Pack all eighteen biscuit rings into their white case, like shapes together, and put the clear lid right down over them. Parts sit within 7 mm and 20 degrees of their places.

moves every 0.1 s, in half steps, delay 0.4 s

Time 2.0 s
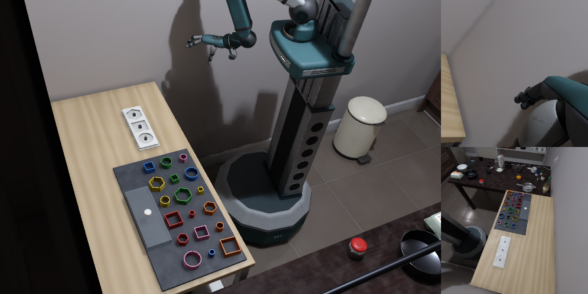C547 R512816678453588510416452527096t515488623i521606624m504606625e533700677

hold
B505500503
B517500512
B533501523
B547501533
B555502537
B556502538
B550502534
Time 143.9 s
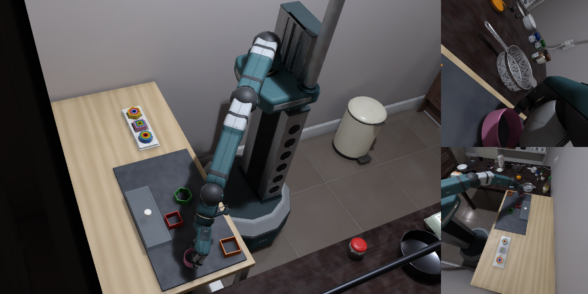C547 R519855453468595496511499401038t515509624i515581626m507544572e552767560

R448500624503514499500
R447500626503516499500
R447502626501516498500
R445502625500518500500
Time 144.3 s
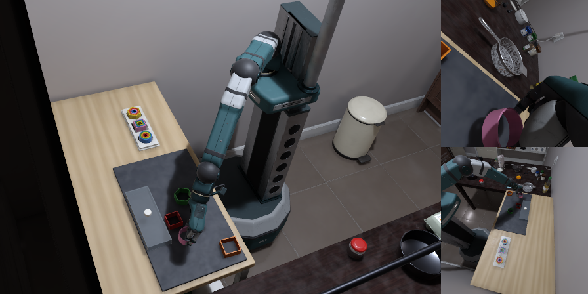C547 R511849473468595498503499400037t515510624i515581625m507544569e548743567

R445502625502518501500
R444502626503520499500
R444502626503520499500
R444502626503522499500
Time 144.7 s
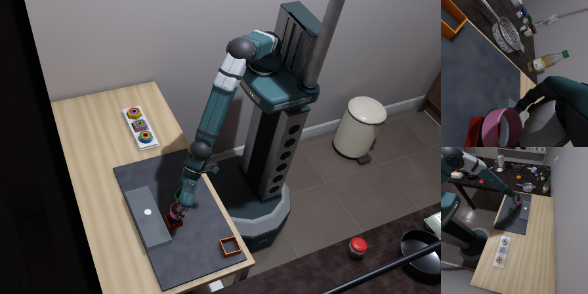C547 R501849498468595502491499400037t515510624i515581625m507544569e543730576

R444500626500522500500
R444500626500524500500
R444500626501524498500
R444502626503526499500
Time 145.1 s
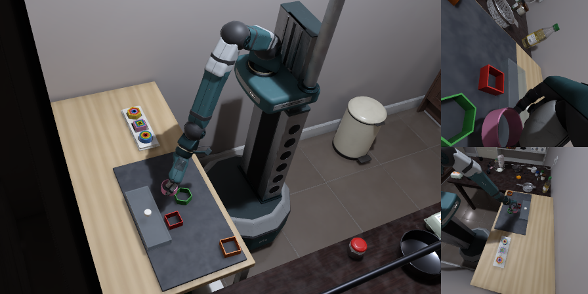C547 R491849524469595507478499403037t515510624i515581625m507544569e536722585

R444502626502526501500
R443500628500528500500
R444500626500530500500
R444502626502530501500
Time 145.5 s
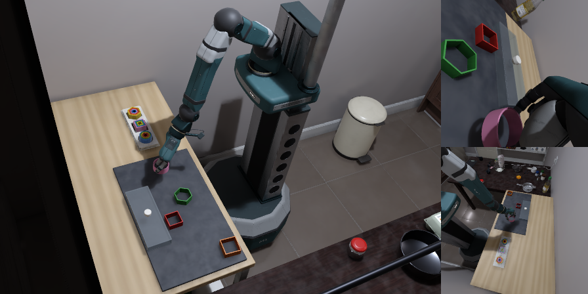C547 R481849549471595512461500408037t515510624i515581625m507544569e530718595

R445504622502528501500
R452512610503526499500
R463528584502520501500
R475536555502512501500
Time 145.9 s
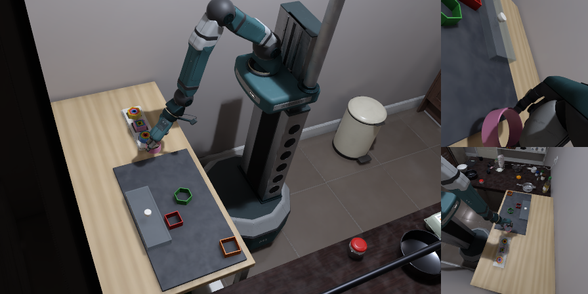C547 R471849574473595517443499418037t515510624i515581625m507544569e523715606

R487526527
hold
R499500504
Rt501504500
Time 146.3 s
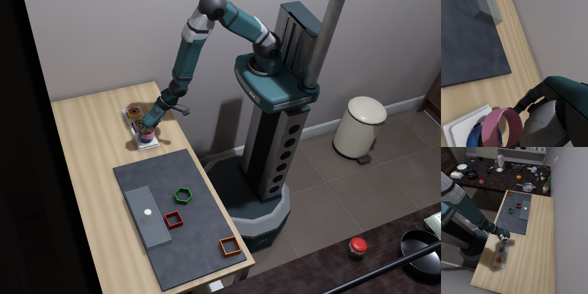C547 R464854591476595521432500426037t515510624i515581625m507544569e516719614

hold
hold
R498504499
R497510501
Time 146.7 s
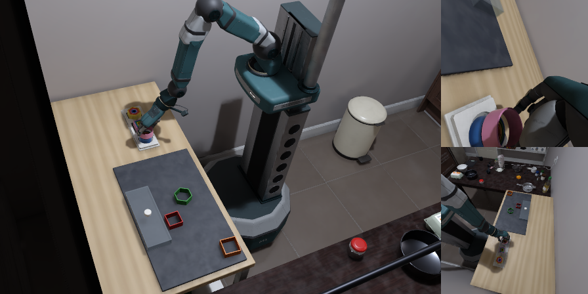C547 R463855592476595522432500427037t515510624i515581625m507544569e515720614

R497514501
R500516500
R501516498
R501518498
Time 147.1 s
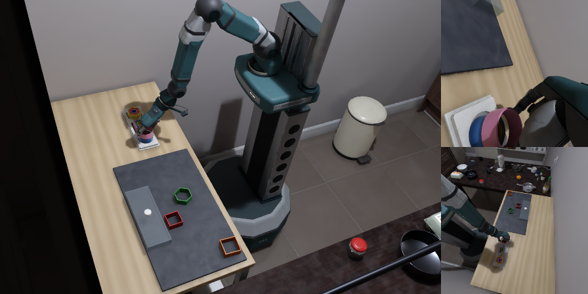C547 R463856592476595522432500427037t516510624i515581625m507544569e514720614

R500518500
R500516500
R500512500
R500508500
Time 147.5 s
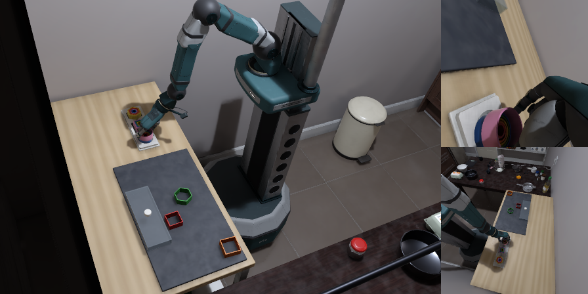C547 R463859592476595522432500427037t516510624i515581625m507544569e513723613

hold
R500502500
hold
hold
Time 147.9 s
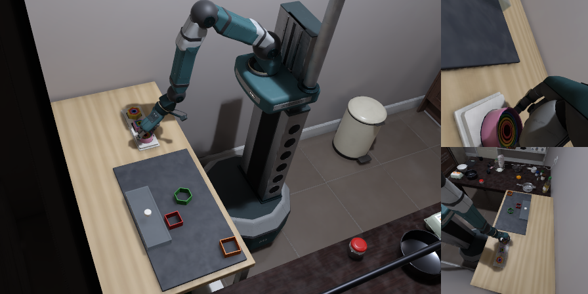C547 R463862592476595522432500427037t516510624i515581625m507544569e511725612

R501500498
R501498498
R503500499
hold
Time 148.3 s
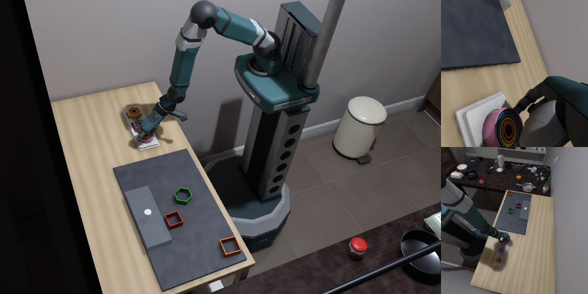C547 R463862592476595522432500427037t516510624i516581625m507544569e511726612

R500502500
hold
hold
hold
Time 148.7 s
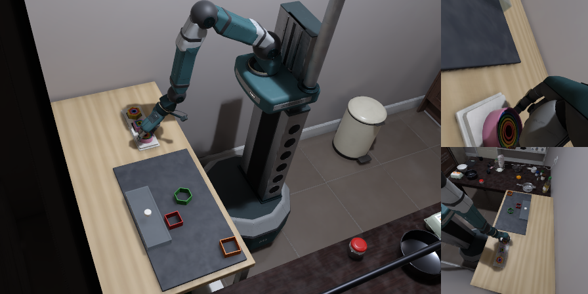C547 R463862592476595522432500427037t516510624i515581625m507544569e511726612

R499504502498502499500t500502500i500498500
R497510501t500499500i500499500
Rt500498500i500502500
R500496500t500496500i500504500
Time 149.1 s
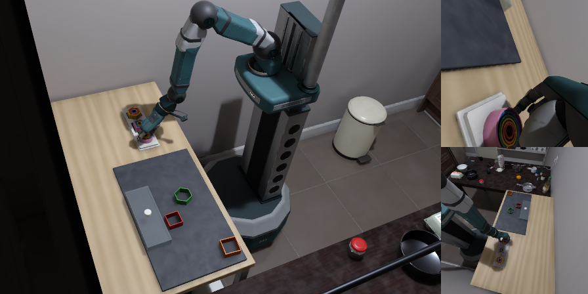C547 R463863592476595522432500427037t516510624i515581625m507544569e511726612

R503466495t500491500i500512500m500500501
R510438485500496500500t500493500i500510500m500500503
R531436451501486498500m500500504
R551454416502476501500m500500504
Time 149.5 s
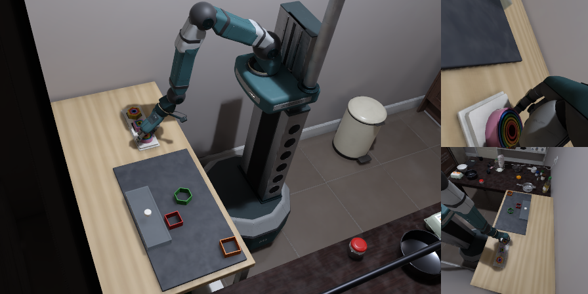C547 R463863592477595521431500427040t516508624i515583625m507544569e511727612

R566478395502468501500
R572492387502468501500t499500500
R573500385500468500500
R574500383500468500500m500500501
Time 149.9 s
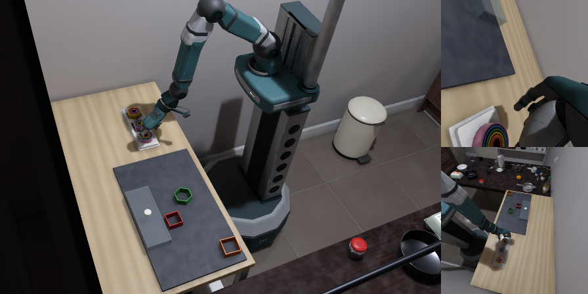C547 R468852583475595520438500421052t516501624i515592625m507544572e519717610

R574502383500468500500
R575502382499468502500
R575502382499468502500
R574500383499470502500
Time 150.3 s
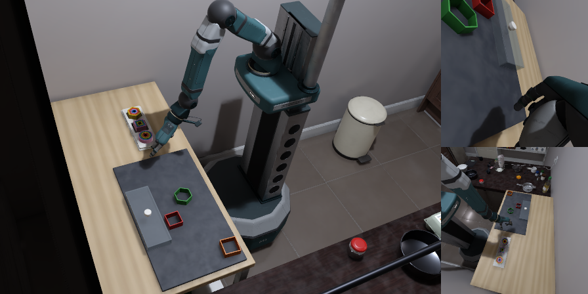C547 R484851557470594514460500408052t515501624i515593625m507544574e528717599

R572504387499472502500
R568510396500476500500
R555524419500482500500
R539536446500488500500
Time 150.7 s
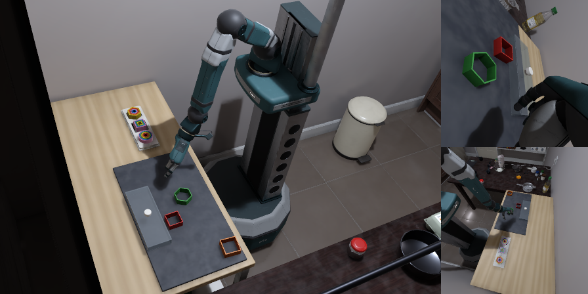C547 R498851534466594507481500402052t515501624i515593625m507544574e536719588

R521530473
R508512488497498501500
hold
hold
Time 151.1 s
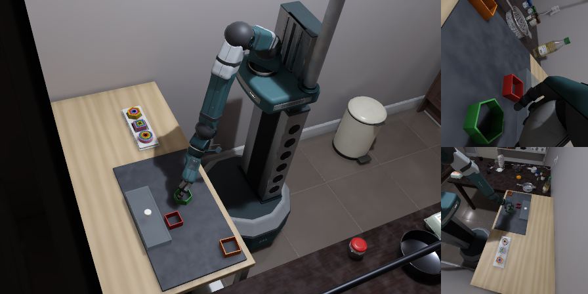C547 R506856520465594504492501400052t515501624i515593625m507544574e542725580

hold
hold
R500512500t500505500i500495500
R500524500
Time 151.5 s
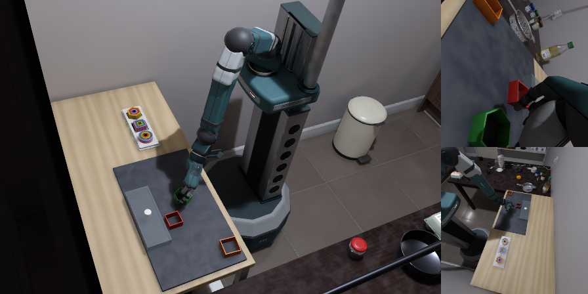C547 R507857519465594502493500400052t515501624i515593625m507544574e542726578

R500530500i500495500
R500526500t500504500i500495500
R500516500t500504500i500495500
Rt500504500i500495500
R500500500t500504500i500495500
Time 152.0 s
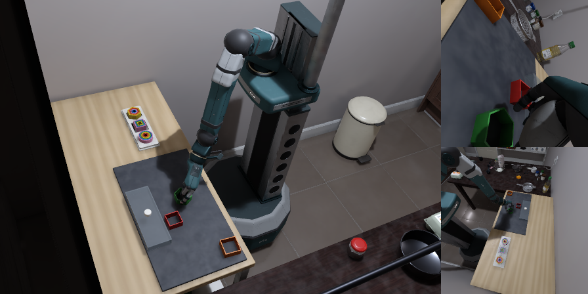C547 R507861519465594502493500400045t515505624i515588625m507544574e541729577

Rt500504500i500495500
Rt501500500i500499500
Rt500503500i500497500m500500498
R500500500501502498500m500500497
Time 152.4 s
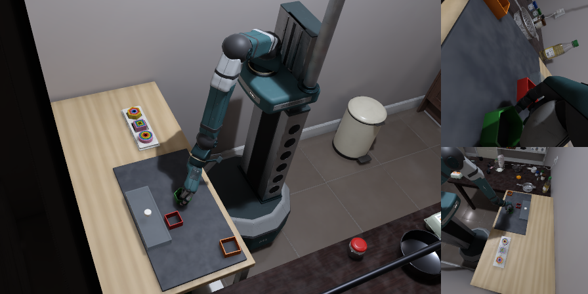C547 R507863519465594502493500400039t515509624i515582625m507544574e540731576

R497500501498514489500t500504500i500496500m500500497
R496500499496526478500t500504500m500500497
R493500500496536471500i500496500m500500497
R493500500492542468500
R494500501490542472500
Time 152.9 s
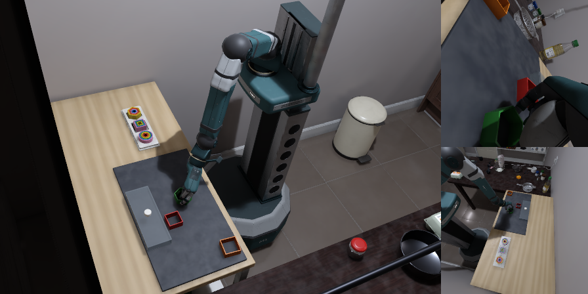C547 R507863519466594503492500400038t515509624i515581625m507544572e540731576

R496496502491534477500
R499472502498506496500
R499446504506478516500
R489432527509468526500
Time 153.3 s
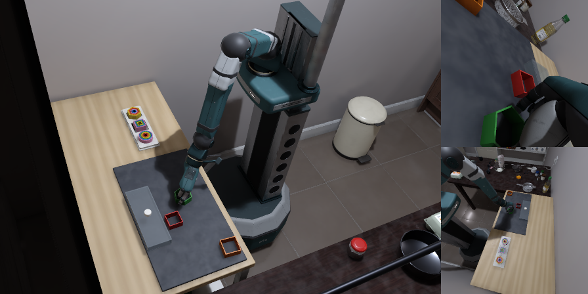C547 R507863519487599504466500406038t515509624i515581625m507544569e539731577

R474438557509476526500
R452462589506494516500
R437484607504512508500
R431498617502524501500
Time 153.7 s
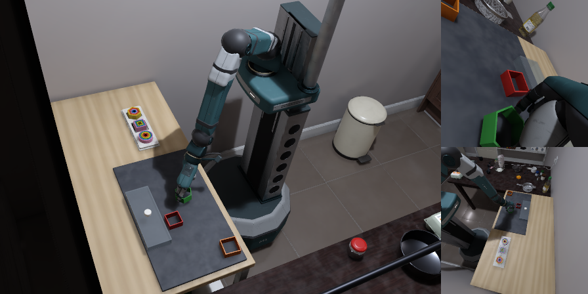C547 R507856520486599504466499406038t515509624i515581625m507544569e541724581

R428500621500528500500
R429500623500530500500
R426500624502530501500
R426500624503532499500
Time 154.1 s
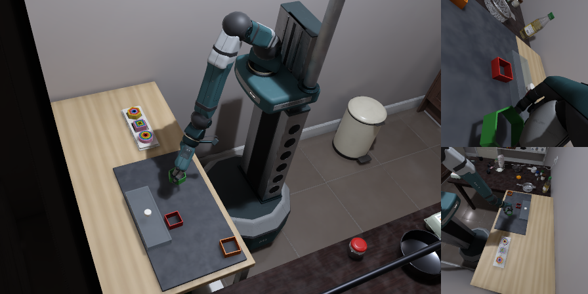C547 R496849538476597508467499406038t515509624i515581625m507544569e536716591

R426502624501532498500
R426500624500532500500
R426500624502532501500
R425500626502532501500
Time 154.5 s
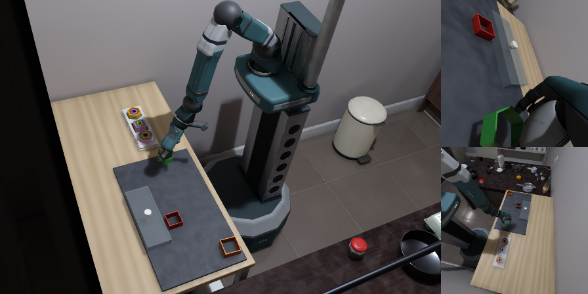C547 R483849562478597513448499415038t515509624i515581625m507544569e528714602

R425500626500534500500
R427500627500532500500
R427500627502532501500
R430504622502530501500
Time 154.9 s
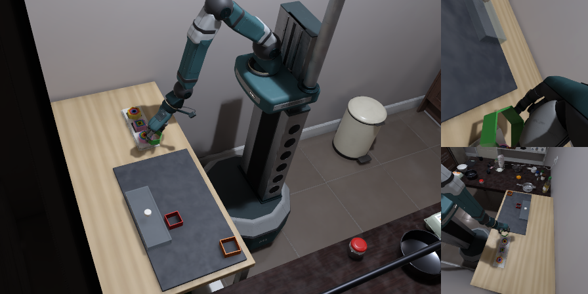C547 R469849586482597518430500428038t515509624i515581625m507544569e520714614

R436512613500528500500
R450528589502520501500
R466540561502512501500
R483532532502506501500
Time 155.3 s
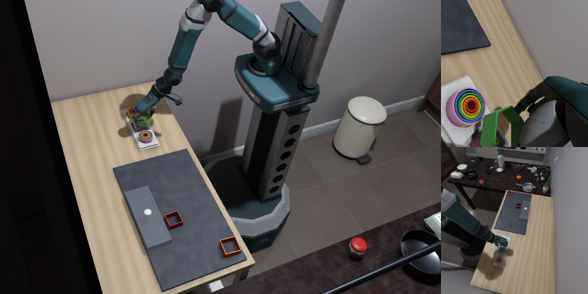C547 R455849610486597521416500446038t515509624i515581625m507544569e514715627

hold
hold
hold
R500502500
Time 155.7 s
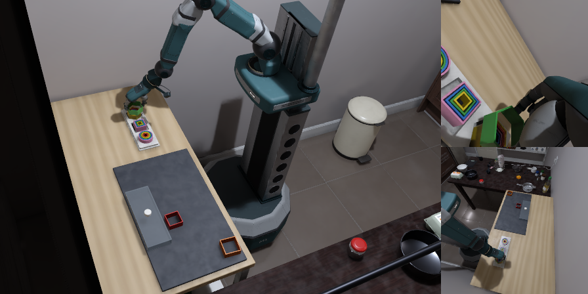C547 R446856626489597523410500457038t515509624i515581625m507544569e508722633

R500504500
R501510498
R498516499
R498520499
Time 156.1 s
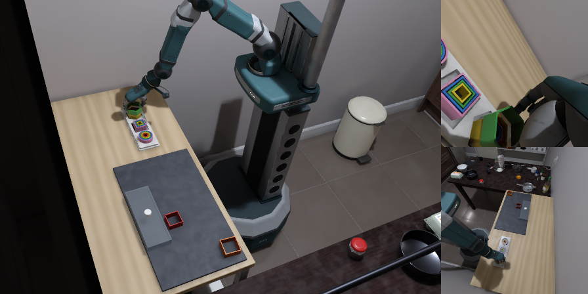C547 R446856626489597523410500457038t515509624i515581625m507544569e508722634

R501522498
R501518498
R501516498
R500510500500500500500
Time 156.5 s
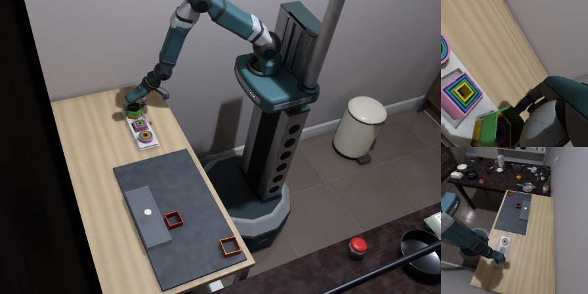C547 R446858626489597523410500457038t515509624i515581625m507544569e506724633

R500508500
hold
hold
hold
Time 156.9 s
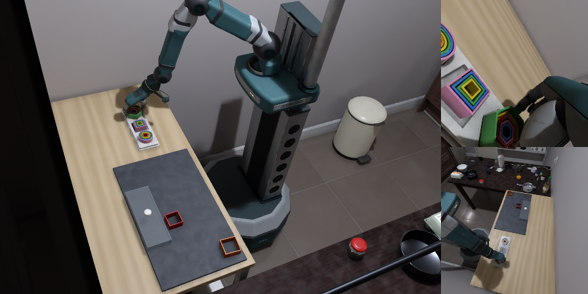C547 R446862626489597523410500457038t515509624i515581625m507544569e505727633

R500504500t500502500i500498500
R499508502t500501500i500499500
Rt500498500i500502500
R500498500t500495500i500504500
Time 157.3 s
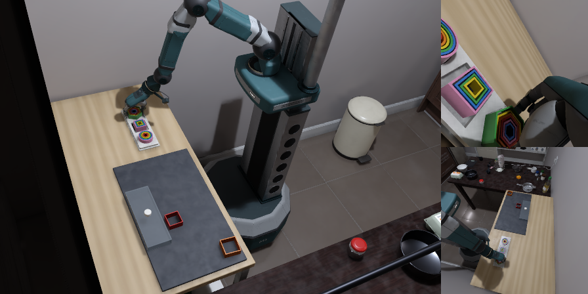C547 R446863626489597523410500457038t515509624i515581626m507544569e504727633

R502466497t500495500i500505500
R505436486498498499500t500497500i500505500m500500501
R511424452498492499500t501500500m500500503
R521434415497484498500t500501500i500502500m500500504
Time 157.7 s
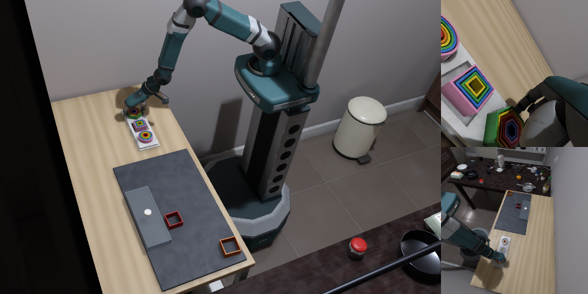C547 R446864626489597523410500457041t515507624i515583626m507544569e504728633

R525458387497480498500t500501500m500500504
R528480376495480497500
R529494370495478497500
R531498369495478497500
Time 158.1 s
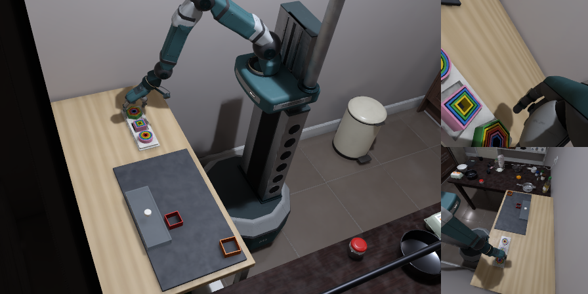C547 R448850617488597521412500452046t515505624i515588626m507544571e512717629

R532500367495478497500
R532500367495480497500
R532500367495480497500
R532500367495480497500
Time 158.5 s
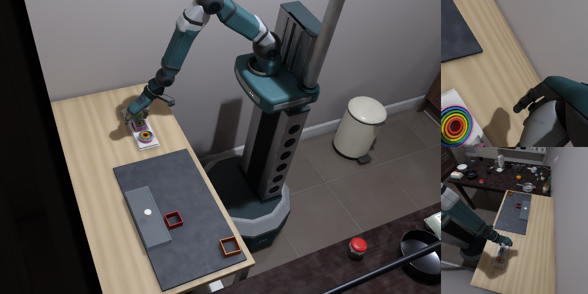C547 R454848592487598517420500439045t515505624i515588626m507544574e517716618

R532500367495482497500
R532500367495482497500
R531500369495484497500
R532500370495484497500
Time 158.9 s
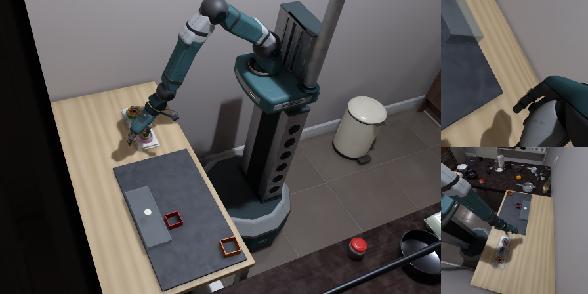C547 R459848566488598512430500429045t515505624i515588626m507544574e520719606

R533500368495486497500
R532500370496486495500
R532500370496486495500
R531500371495488497500
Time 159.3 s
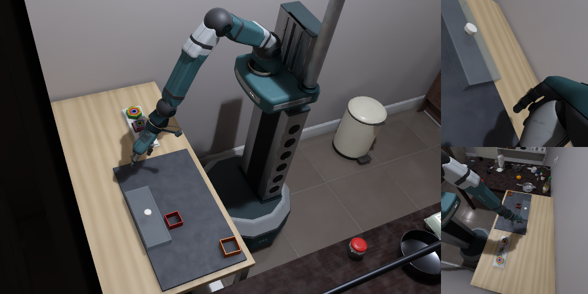C547 R465848539489599509439500421045t515505624i515588626m507544574e524724594

R531500376495490497500
R528500384497490498500
R522510406497492498500
R516520434
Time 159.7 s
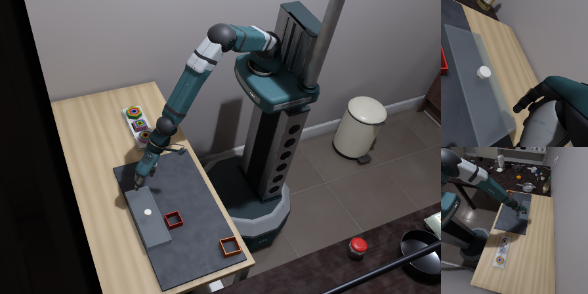C547 R471848513491599506446500416045t515505624i515588626m507544574e528732584

R509518465498498499500
hold
hold
hold
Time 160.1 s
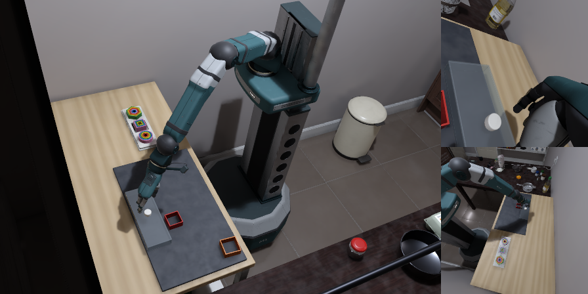C547 R476850494493600504451500413045t515505624i515588626m507544574e531743576

R501512498t500504500i500496500
R499524497
R498530499t500504500i500496500
R497526501t500504500i500496500
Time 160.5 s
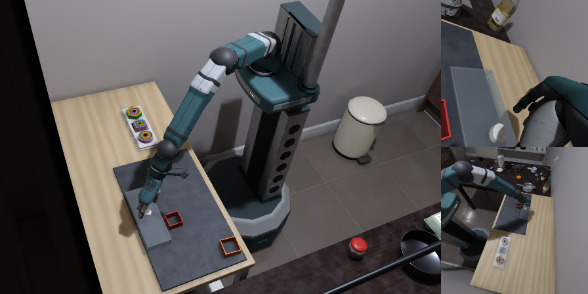C547 R476851492493600504452500413045t515505624i515588626m507544574e531745575

R499516502t500504500i500496500
Rt500504500i500495500
Rt500503500i500495500
Rt500503500i500495500
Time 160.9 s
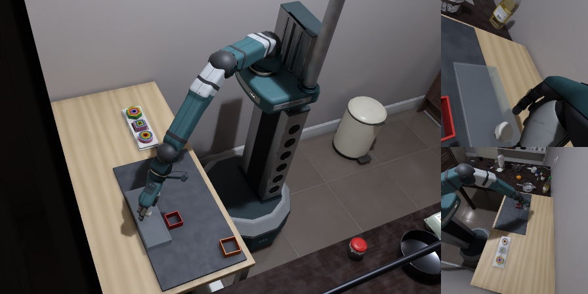C547 R476856492493600504451500413039t515510624i515583626m507544574e530749574

Rt500503500i500495500
Rt500504500i500494500
Rt500504500i500494500
Rt500504500i500494500
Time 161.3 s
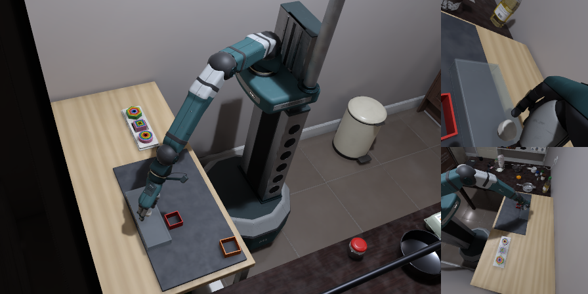C547 R476857492493600504451500413031t515514624i515577626m507544574e530750574

Rt500504500i500494500
Rt500504500i500494500
Rt500505500i500494500
Rt500505500i500494500
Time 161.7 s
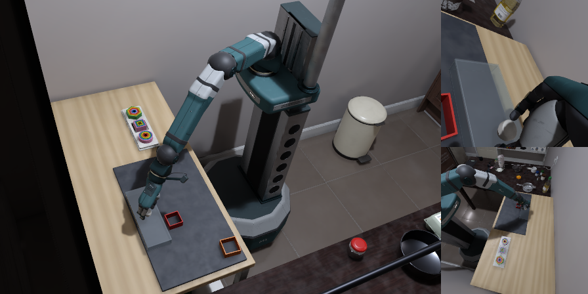C547 R476857492493600504451500413024t515518624i515571626m507544574e530750574

Rt500505500i500494500
Rt500505500i500499500
R500500500t500501500i500498499
R495502497t500505499i501492498
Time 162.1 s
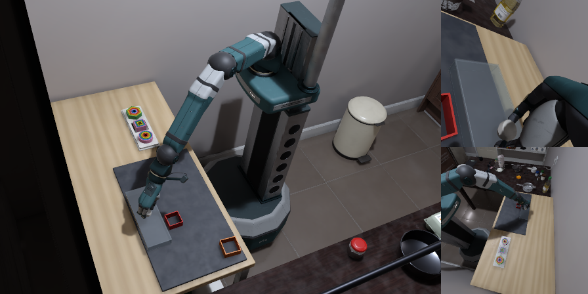C547 R476857492493600504451500413016t515523624i515564626m507544574e530750574

R487502494500502500500t501510497i502487496m500500497
R481500492t501514496i502485495
R478500490i502487496m500500497
R480500491500502500500t501515497i502487496m500500497
R486500493m500500497
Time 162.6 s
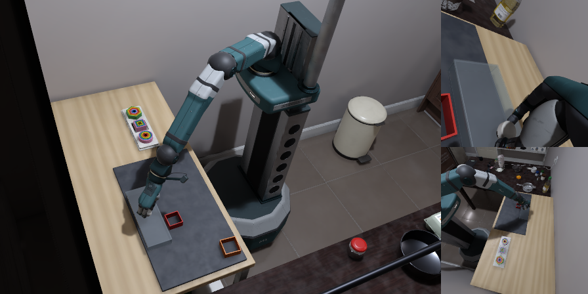C547 R475857491493600504451500413013t515525625i515561626m507544574e530751574

R491500496m500500497
hold
Rm500500497
hold
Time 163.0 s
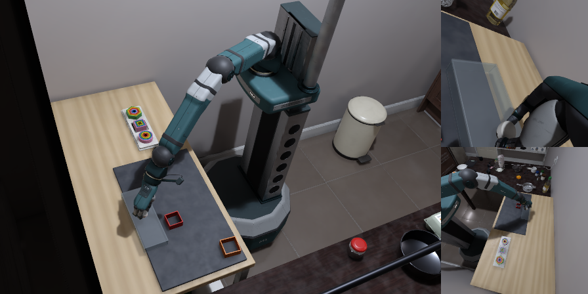C547 R471857489494600504450500413012t515525624i516560625m507544569e528755574

Rt501511498i502490497
Rt500504499i500497499m500500501
Rt500499500i500501500m500500502
Rt500497500i499503500
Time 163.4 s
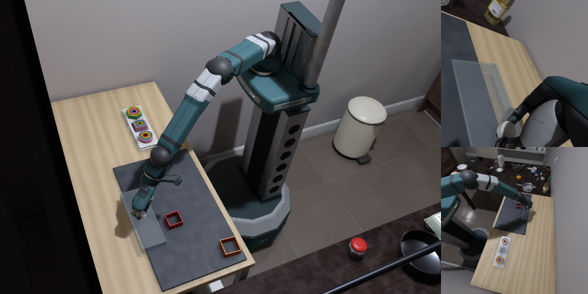C547 R471857489494600504450500413012t515525625i516560626m507544566e528755574

Rt500495500i500505500
Rt500484499i500520499m500500502
Rt500479499i499527499
Rt500486500i500521500m499500502
Ri500510500m499499505
hold
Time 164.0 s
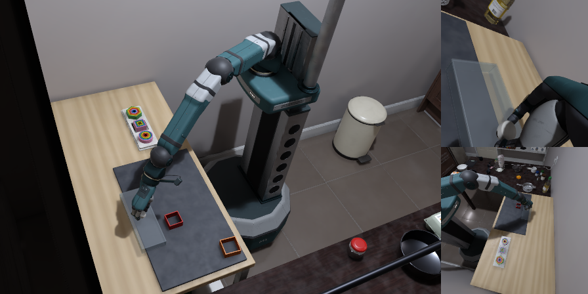C547 R471857489494600504450500413022t515519625i515568626m507544568e528755574

R500496500t500501500
R506478502497504498500
R517460504492510494500
R530466508486520488500
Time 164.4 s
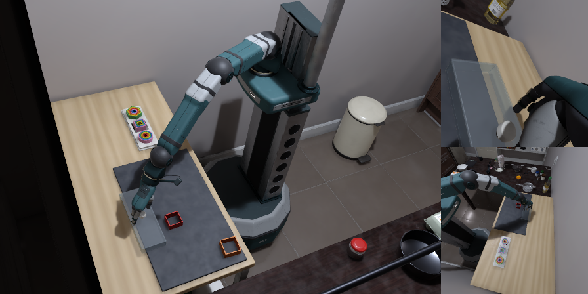C547 R471857489494600504450500413046t515504624i515589625m506543573e528755574

R543486512481530482500
R552500513476534479500
R554502512474534478500
R556502514474534478500
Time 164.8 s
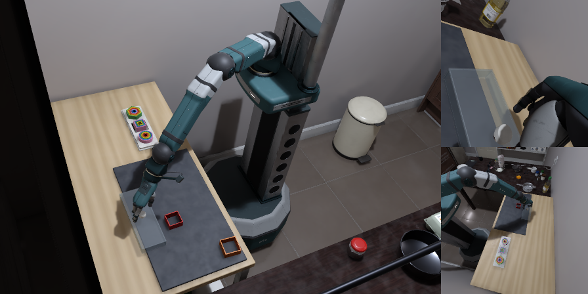C547 R474851490497600499444498417045t515505624i515589625m506543574e530748575

R553504514475532476500
R554508512475532476500
R554516512475530476500
R545530511478524478500
